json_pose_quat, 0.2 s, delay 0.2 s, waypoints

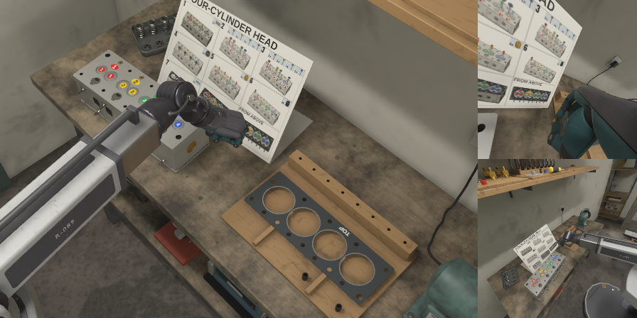R 682 220 124, 1 0 -100, 94 -33 1, 0, tips 18 37 104, 19 56 104, 7 33 76, -8 29 69, -17 31 61. Base. Camera 266 -555 1274, 29 51 -81, 87 -50 0
{"arm": {"position": [0.682, 0.220, 0.124], "rotation": [0.004, 0.816, 0.577, 0.001], "gripper": 0.000, "thumb": [0.018, 0.037, 0.104], "index": [0.019, 0.056, 0.104], "middle": [0.007, 0.033, 0.076], "ring": [-0.008, 0.029, 0.069], "little": [-0.017, 0.031, 0.061]}, "base": [0.000, 0.000, 0.000]}

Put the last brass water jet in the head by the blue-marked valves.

{"arm": {"position": [0.654, 0.317, 0.130], "rotation": [0.001, 0.765, 0.644, 0.004], "thumb": [0.018, 0.038, 0.102], "index": [0.020, 0.052, 0.102], "middle": [0.007, 0.033, 0.077], "ring": [-0.008, 0.029, 0.068], "little": [-0.016, 0.031, 0.062]}}
